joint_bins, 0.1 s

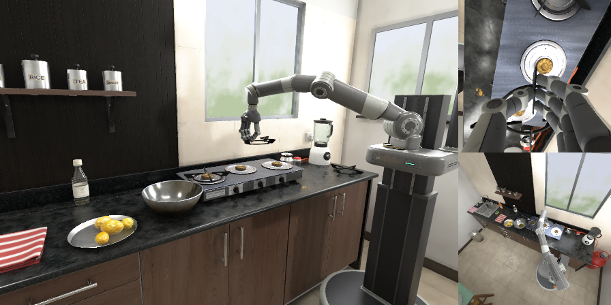R joints 41 60 -49 52 11 92 -30, 404 -660 1120, -3 -10 -99, 27 -96 9, 0, tips 0 -11 175, 30 9 177, 0 9 177, -30 9 178. Torso joints 861. Base. Camera 1310 498 1346, -53 -82 -21, -84 54 1

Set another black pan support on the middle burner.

130 136 134 118 129 124 120 0 128 128 128 128 128 128 128 128 128 128 128 128 128 128 128 128
